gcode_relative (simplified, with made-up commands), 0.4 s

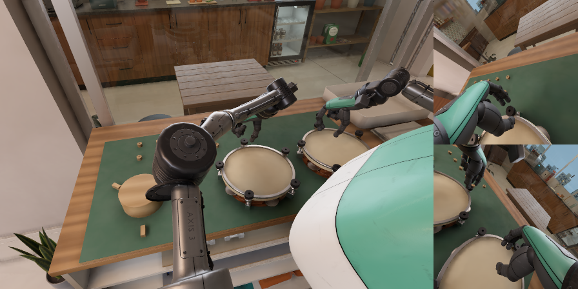R 630 -270 122, -1 0 -100, 90 43 -1, 36, tips 15 21 124, 24 73 126, 7 72 125, -10 40 66, -22 39 60. L 687 -7 100, 1 0 -100, -81 -58 0, 31, tips 15 -24 124, 24 -70 125, 6 -71 125, -10 -41 65, -21 -39 60. Base. Camera 112 214 569, 75 -16 -64, -22 -98 -1

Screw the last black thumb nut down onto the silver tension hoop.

T2 G91 G1 X-0.8 Y1.9 Z-9.1 A0.0 B-0.1 C0.0 S27.3
T2 M100 (thumb) 0.2 -3.2 0.0
T2 M100 (index) 0.0 4.1 0.0
T2 M100 (middle) 0.0 4.1 0.0
